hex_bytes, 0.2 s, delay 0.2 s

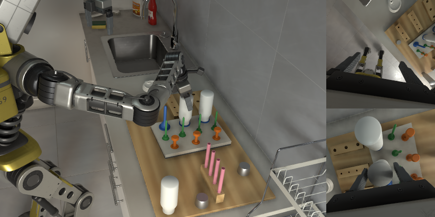R 116 806 1166, 28 96 8, 27 0 -96, 72. L -238 553 1311, 0 100 0, 77 0 -64, 110. Base. Camera 949, 1 58 81, 100 -2 0

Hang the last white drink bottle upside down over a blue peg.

7FF7FF718800800800512800800800800800800000800800800
